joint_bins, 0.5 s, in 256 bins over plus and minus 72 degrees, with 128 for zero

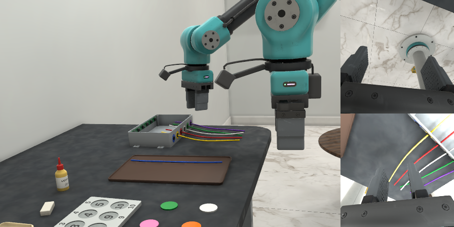R joints -16 61 69 -22 54 -13, 775 -67 122, 5 4 -100, 67 -74 0, 36. L joints 10 26 114 -31 41 14, 541 409 170, 0 0 -100, 0 -100 0, 94. Camera 573 1047 350, 24 -95 -21, -97 -23 -8

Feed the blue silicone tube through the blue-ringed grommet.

120 128 134 131 130 46 97 128 128 128 128 128 128 255
